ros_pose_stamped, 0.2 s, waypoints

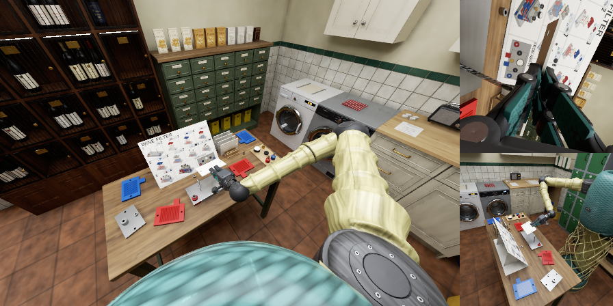R 642 -157 173, 92 19 -33, 33 7 94, 3. Base. Camera 126 -32 817, 66 -27 -70, -38 -92 0
pose: {position: {x: 0.6417, y: -0.1566, z: 0.1730}, orientation: {x: 0.516, y: 0.633, z: 0.447, w: 0.364}}
gripper: {position: 0.0030}
base: {forward: 0.0000, left: 0.0000, turn_left: 0.000}

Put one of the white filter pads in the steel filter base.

pose: {position: {x: 0.6190, y: -0.1381, z: 0.1579}, orientation: {x: 0.490, y: 0.602, z: 0.488, w: 0.399}}
gripper: {position: 0.0000}
base: {forward: 0.0002, left: 0.0000, turn_left: -0.001}
